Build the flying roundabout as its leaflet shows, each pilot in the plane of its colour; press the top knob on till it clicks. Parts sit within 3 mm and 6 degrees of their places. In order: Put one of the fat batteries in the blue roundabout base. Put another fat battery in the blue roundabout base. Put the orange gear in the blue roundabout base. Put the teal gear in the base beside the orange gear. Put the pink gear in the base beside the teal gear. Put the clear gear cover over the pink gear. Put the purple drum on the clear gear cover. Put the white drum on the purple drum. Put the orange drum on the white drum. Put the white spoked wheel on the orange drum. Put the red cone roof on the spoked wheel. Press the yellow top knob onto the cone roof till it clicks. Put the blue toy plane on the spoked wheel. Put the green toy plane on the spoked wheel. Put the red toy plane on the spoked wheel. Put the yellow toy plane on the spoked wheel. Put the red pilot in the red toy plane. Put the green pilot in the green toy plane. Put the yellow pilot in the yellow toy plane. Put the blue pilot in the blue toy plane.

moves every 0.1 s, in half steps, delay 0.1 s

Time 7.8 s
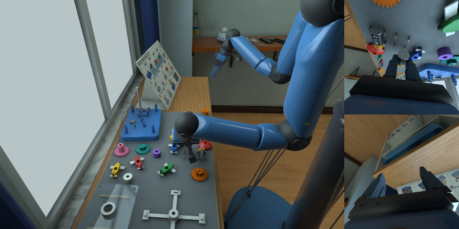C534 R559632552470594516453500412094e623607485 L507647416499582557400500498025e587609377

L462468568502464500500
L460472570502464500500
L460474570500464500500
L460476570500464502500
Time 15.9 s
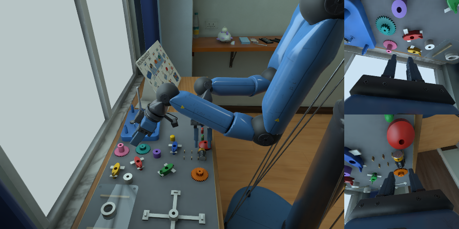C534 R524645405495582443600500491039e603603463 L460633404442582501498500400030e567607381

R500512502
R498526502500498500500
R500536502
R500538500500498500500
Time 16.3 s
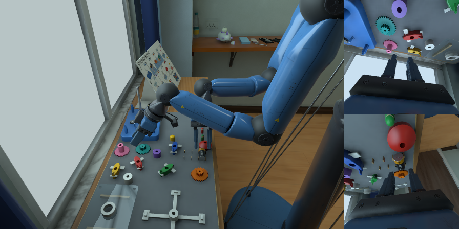C534 R523648405495582443600500492039e603603463 L460633404442582501498500400030e567607381

R500534500
R500524500500500500461
R500514500
R500506500
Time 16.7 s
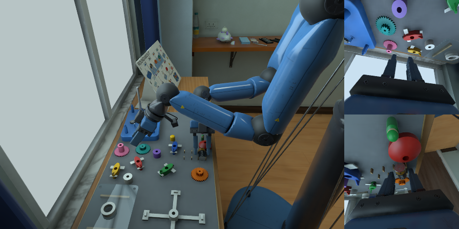C534 R523655405496582443600500493039e602603463 L460633404442582501498500400030e567607381

hold
hold
hold
hold
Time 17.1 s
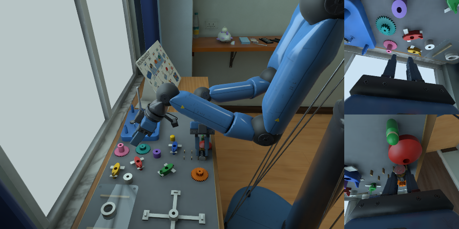C534 R523656405496582443600500492025e602603463 L460633404442582501498500400030e567607381

hold
R500482502
R496466504500502500500
R482458518500510500500
R466456532500520500500
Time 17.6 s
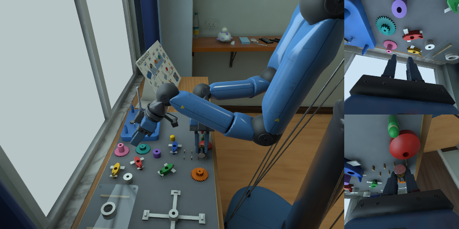C534 R523651406495582443600500491025e602603463 L460633404442582501498500400030e567607381

R452462546500530500500
R442470558500534500500
R438474562500536500500
R440476560500536500500
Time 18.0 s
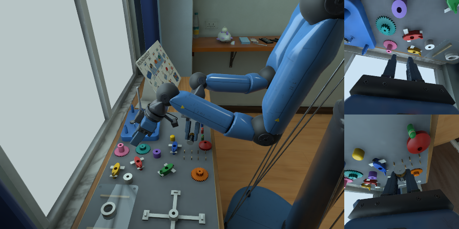C534 R512643417482582445595500469025e601603465 L460633404442582501498500400030e567607381

R442478562500536500500
R442480564500538500500
R442480564500538502500
R444482564500536502500
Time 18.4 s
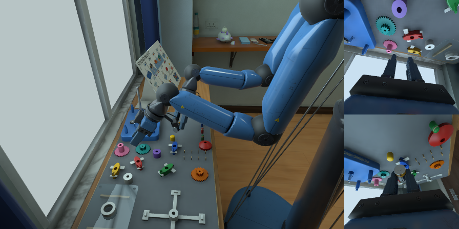C534 R498639431468582452582499443025e597601468 L460633404442582501498500400030e567607381

R444486568502536500500
R442488570502538500500
R440488570502538500500
R440490572502536500500
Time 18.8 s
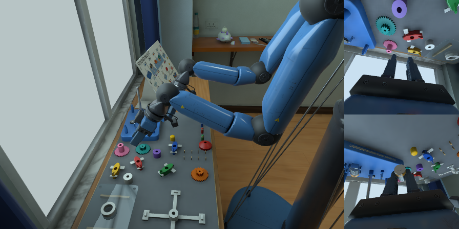C534 R486636446456582464563500422025e592599470 L460633404442582501498500400030e567607381

R440492574502536500500
R440494572500536500500
R442498570500536500500
R446502566500538500500
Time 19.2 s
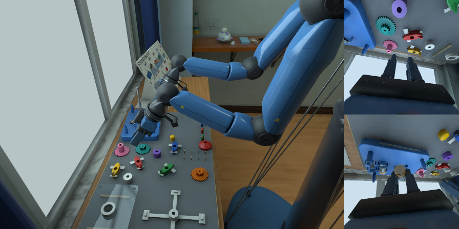C534 R471635464447582479537500407025e582593474 L460633404442582501498500400030e567607381

R450506562502538500500
R454510558502536502500
R458516554500534502500
R462522548500530502500
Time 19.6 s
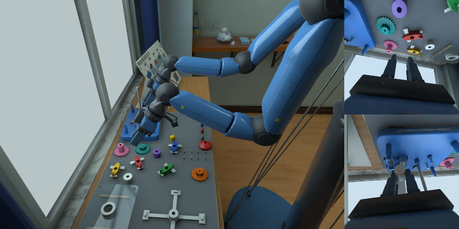C534 R460637478443582494510500400025e574587476 L460633404442582501498500400030e567607381

R474522534502522502500
R488520518502512500500
R498512504500504500500
R502504500
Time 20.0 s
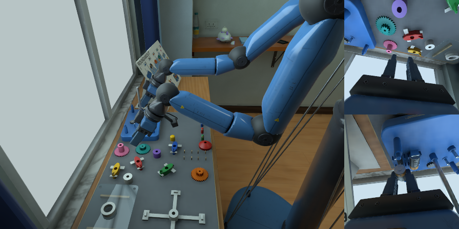C534 R457641483443582501499500400025e570583477 L460633404442582501498500400030e567607381

hold
hold
R502510500
R504520500500502500500
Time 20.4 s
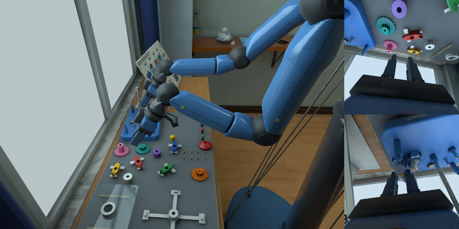C534 R457642483442582501499500400025e570583477 L460633404442582501498500400030e567607381

R502520500
R502518498
R502516498
R502516500
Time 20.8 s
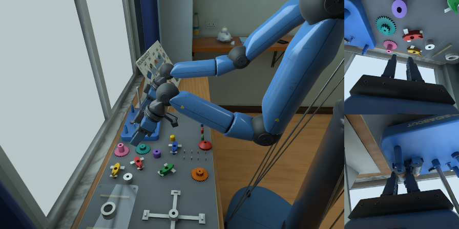C534 R457647483443582501498500400025e569583476 L460633404442582501498500400030e567607381

R500508500
hold
hold
R500500500500500500510
R500500500500500500505
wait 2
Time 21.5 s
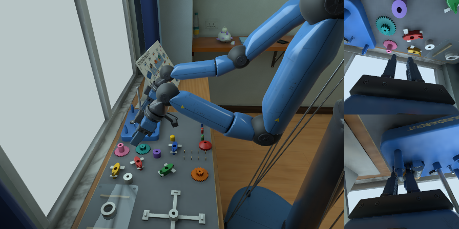C534 R457648483442582501498500400025e569583477 L460633404442582501498500400030e567607381

hold
hold
hold
R500498500
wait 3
R502480500 L518500494500498502509
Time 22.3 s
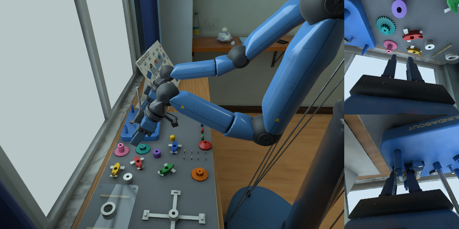C534 R457648483442582501498500400030e569582477 L460633404442582501498500400030e567607381

R504462502 L540504486500496504500
R522450506500500502500 L566508476500494506500
R544446514500500504500 L586508469500492508500
R570450526500498506500 L598508467498490508500
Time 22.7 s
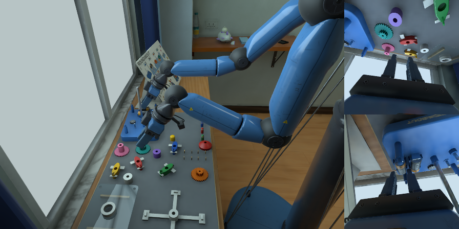C534 R459641483442581501498500400030e573586477 L468634401440580500501500400030e577609379

R586460535500498508500 L600508465498490508500
R584478553500500510500 L598510465500490508500
R574494570500500512500 L596512465500492508500
R565506582500500512500 L596512465498492508500
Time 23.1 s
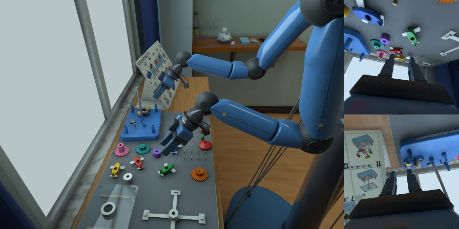C534 R476632491437578501499500400030e591598479 L489636393436576495508500400039e601607370

R559512588500500512500 L594512465498490508500
R555514590500502512500 L586514469498492508500
R553516588500502512500 L574518474498494506500
R547516582500500510500 L548520482500496504500
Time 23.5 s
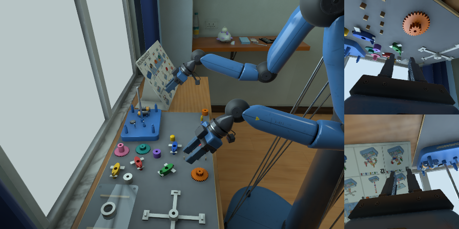C534 R489634510430572501498500400030e605604482 L510639386432572490514500401039e623597359

R540516574502500510500 L524522492
R528512554502502508500 L508516498500498500500
R518508534500502504500
R508502516
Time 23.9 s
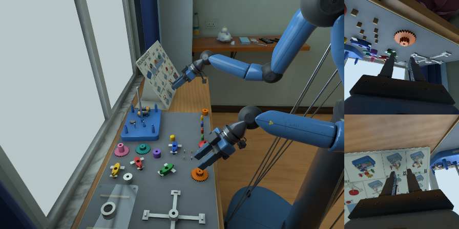C534 R498637525425566502498501400030e611605485 L517643383430571488516500401039e628593353

hold
hold
hold
hold
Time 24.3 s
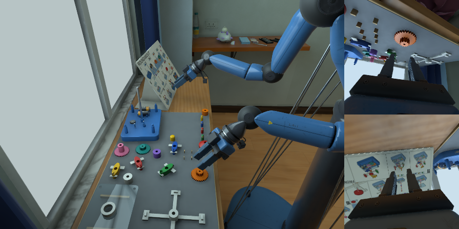C534 R499638528425566502498500400030e612605485 L517643383431571488517500401039e628593353

L502512500
L502526500
L502534500
L502538500
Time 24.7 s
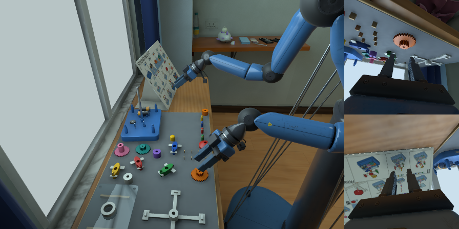C534 R499638528425566502498500400030e612605485 L517646383431571488517500401039e628593353

L502534500
L502528500500500502461
L502516500
L500506500
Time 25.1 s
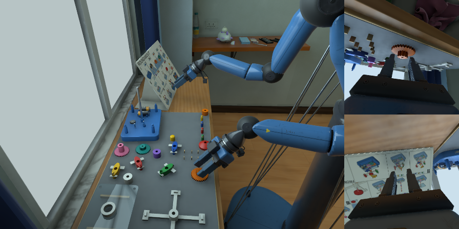C534 R499638527425566502498500400030e612605485 L517653383430571488517500401039e627594353

hold
hold
hold
hold
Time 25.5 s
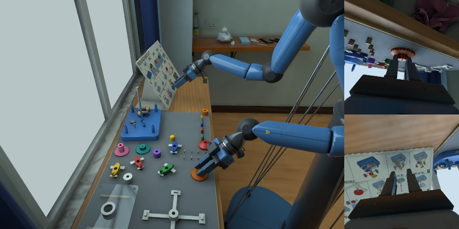C534 R499638528425566502498500400030e612605485 L517654383430570488517500401022e627594353

hold
hold
L500482500
L496466504
L482458520500504498500
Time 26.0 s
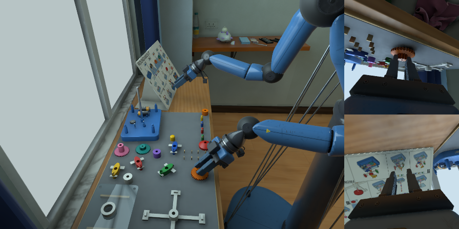C534 R499638527425566502498500400030e612605485 L517652383430570488517500401021e627593352

L464454538500506500500
L446458554500508500500
L434466564500510498500
L428470570500512500500
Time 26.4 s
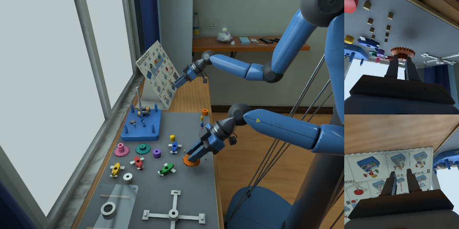C534 R499638527425566502498500400030e612605485 L508643393430571492512500401021e619598354

L430472572500512500500
L430474570500512500500
L428476568500510500500
L426478568500510500500
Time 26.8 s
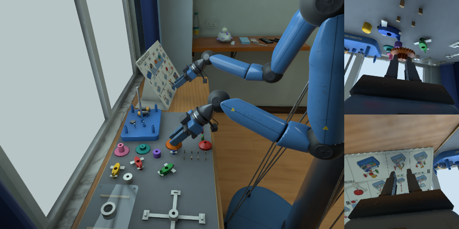C534 R499638528425566502498500400030e612605485 L492637408429571498503500400021e602606364

L426480568502508502500
L426480568502508502500
L426482568500506502500
L428484568500506502500
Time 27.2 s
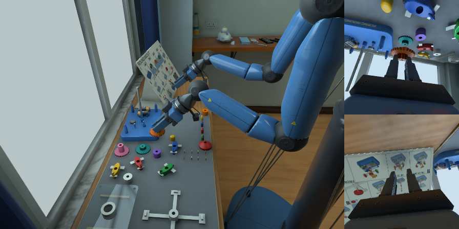C534 R499638527425566502498500400030e612605485 L476633424429570502497500400021e584609376

L428488568500506502500
L428498568500506502500
L428508568502506500500
R500500500 L436516562502504498500
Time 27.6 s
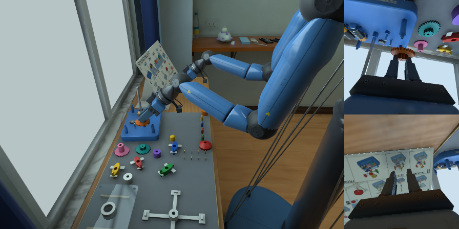C534 R499638528425566502498500400030e612605485 L460632439428569505493500400021e567607388

L448522550500504498500
L468524532
L486522514
L496514504
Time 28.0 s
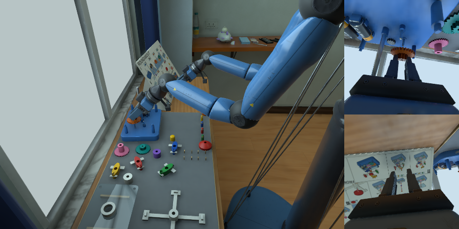C534 R499638528425566502498500400030e612605485 L450636449429570506491500400021e556602397

hold
hold
L502500498500500498500
hold
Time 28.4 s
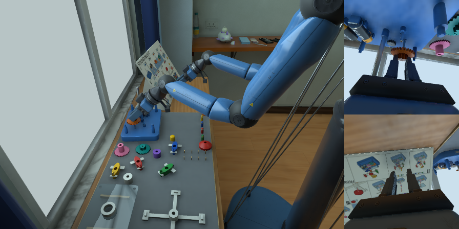C534 R499638527425566502498500400030e612605485 L450638449429570507491500400021e555602397

hold
L500508500
L502516500
L502516500
